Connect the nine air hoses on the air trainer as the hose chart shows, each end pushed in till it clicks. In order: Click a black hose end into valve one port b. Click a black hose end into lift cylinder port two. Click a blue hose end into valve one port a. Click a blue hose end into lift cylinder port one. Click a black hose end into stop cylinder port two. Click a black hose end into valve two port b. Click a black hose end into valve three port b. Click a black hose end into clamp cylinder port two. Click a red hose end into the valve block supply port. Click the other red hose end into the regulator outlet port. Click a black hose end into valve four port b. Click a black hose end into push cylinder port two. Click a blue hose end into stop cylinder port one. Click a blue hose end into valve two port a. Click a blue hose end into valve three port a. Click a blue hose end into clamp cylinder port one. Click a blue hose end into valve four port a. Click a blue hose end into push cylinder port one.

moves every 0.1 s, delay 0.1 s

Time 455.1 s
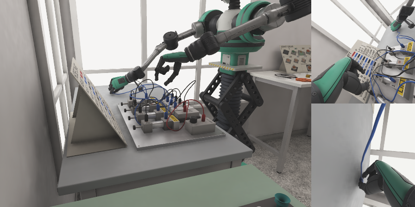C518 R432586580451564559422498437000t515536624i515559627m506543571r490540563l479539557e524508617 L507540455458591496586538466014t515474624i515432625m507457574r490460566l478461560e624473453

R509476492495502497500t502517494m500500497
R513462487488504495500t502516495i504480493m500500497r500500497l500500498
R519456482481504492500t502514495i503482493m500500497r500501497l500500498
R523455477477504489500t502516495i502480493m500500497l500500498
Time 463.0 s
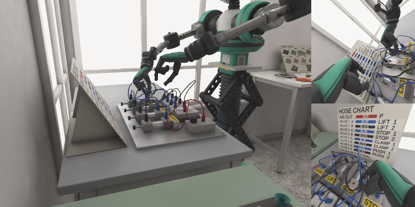C518 R489565500540577451413516454003t513532625i516556627m506545563r489543556l478541551e525507612 L507540455458591496586538466014t515474624i515432625m507457574r490460566l478461560e624473453

R500499504
hold
hold
hold
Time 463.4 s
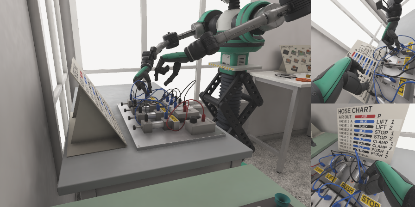C518 R489565502540577451413517454003t513531626i516555626m506545564r489543556l478541551e525507613 L507540455458591496586538466014t515474624i515432625m507457574r490460566l478461560e624473453

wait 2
R505499502497500503500
R511500505493500506500
R516501507490500508500
R519501504489500508500
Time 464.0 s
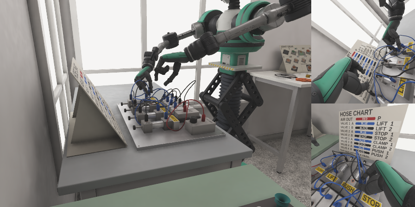C518 R491565503536576446412509454003t513531626i516555626m506545564r489543556l478541551e524509620 L507540455458591496586538466014t515474624i515432625m507457574r490460566l478461560e624473453

R517501495492499505500t503516495i502486495
R512502485t504518495i503484495m500500499
R508503479t503516495i502486495l501501500
R505503479t503514497i502487496
